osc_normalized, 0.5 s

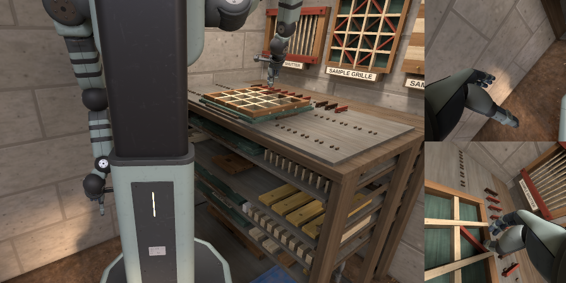R 426 -463 918, 7 -2 -100, 96 -28 7, 18, tips 12 25 105, 20 54 105, 5 56 106, -8 34 55. L 155 258 490, 7 3 -100, -90 -42 -7, 81, tips 13 10 103, 18 -89 104, 3 -89 105, -11 -90 102. Base. Camera -739 -89 1150, 91 -9 -40, -9 -100 3

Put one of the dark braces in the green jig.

[0.045, -0.373, 0.054, 0.008, 0.045, 0.529, 0.60, 0.000, 0.000, 0.000, 0.000, 0.000, 0.000, 0.005, -0.006, 0.000, 0.000, 0.000, 0.000, 0.000, 0.000, 0.000, 0.000, 0.000, 0.000, -1.00, 0.000, 0.000, 0.000, 0.000, 0.000, 0.000, 0.000, 0.000, 0.000, 0.000, 0.000, 0.000, 0.000, 0.000, 0.000]
